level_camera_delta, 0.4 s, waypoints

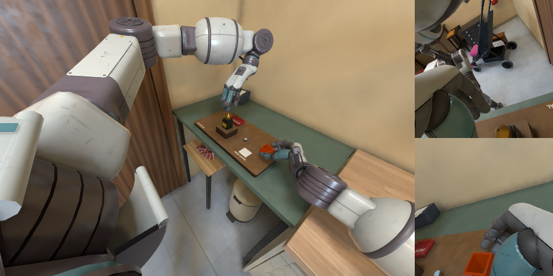R 267 431 408, -47 57 67, 81 -2 58, 61, tips 22 17 153, 30 98 155, 6 99 155. L 112 306 571, 0 100 -1, 62 0 79, 46, tips 21 -25 153, 34 -92 155, 9 -92 155. Base. Camera 477, 0 66 75, 100 0 0

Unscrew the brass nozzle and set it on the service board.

R500502499499500501500t500500500i500500500m500501499 L500501500500500500500t500500501i500499500m500500500 B500500500
